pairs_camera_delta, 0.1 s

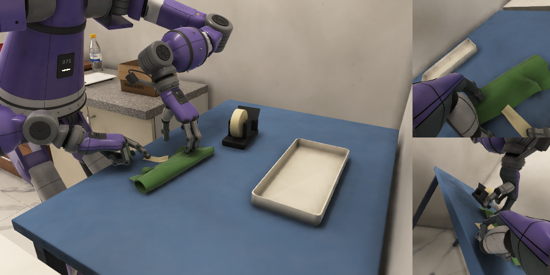R -207 81 808, 34 80 49, 89 -44 11, 0, tips 33 78 94, 29 110 121, 5 40 64, -10 38 59. L -75 12 825, -11 87 49, -80 -37 47, 62, tips 15 -8 124, 24 -85 125, 6 -86 126, -10 -40 66. Base. Camera 396, 0 -91 -42

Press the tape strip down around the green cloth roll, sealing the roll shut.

R: position x=+0 y=+3 z=+0 rotation rx=-0.3 ry=+0.0 rz=+0.8 thumb thumb_x=+0 thumb_y=-1 thumb_z=+1 index index_x=-2 index_y=-4 index_z=+1 middle middle_x=+0 middle_y=+0 middle_z=+0 ring ring_x=+0 ring_y=+0 ring_z=+0 | L: position x=-1 y=+2 z=+1 rotation rx=+0.2 ry=-0.1 rz=+0.2 grip=-1 thumb thumb_x=+0 thumb_y=+0 thumb_z=+0 index index_x=+0 index_y=+0 index_z=+1 middle middle_x=+0 middle_y=+1 middle_z=+0 ring ring_x=+0 ring_y=+0 ring_z=+0 | base forward=+0 left=+0 turn_left=+0.0
